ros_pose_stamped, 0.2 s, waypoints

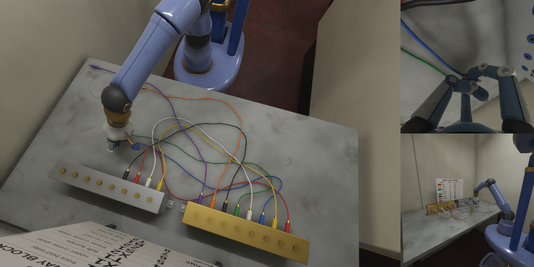R 590 -136 35, 25 -27 -93, 47 -81 36, 20, tips 0 28 102, 11 4 130, -14 4 132. Base. Camera 701 199 676, -34 -9 -94, -30 96 2
pose: {position: {x: 0.5903, y: -0.1359, z: 0.0346}, orientation: {x: 0.947, y: 0.263, z: 0.088, w: 0.165}}
gripper: {position: 0.0204}
thumb: {thumb_x: 0.0000, thumb_y: 0.0281, thumb_z: 0.1019}
index: {index_x: 0.0108, index_y: 0.0044, index_z: 0.1299}
middle: {middle_x: -0.0144, middle_y: 0.0036, middle_z: 0.1315}
base: {forward: 0.0000, left: 0.0000, turn_left: 0.000}

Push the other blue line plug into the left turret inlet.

pose: {position: {x: 0.5929, y: -0.1319, z: 0.0484}, orientation: {x: 0.915, y: 0.360, z: 0.125, w: 0.136}}
gripper: {position: 0.0058}
thumb: {thumb_x: 0.0000, thumb_y: 0.0280, thumb_z: 0.1014}
index: {index_x: 0.0001, index_y: 0.0032, index_z: 0.1228}
middle: {middle_x: -0.0043, middle_y: 0.0029, middle_z: 0.1266}
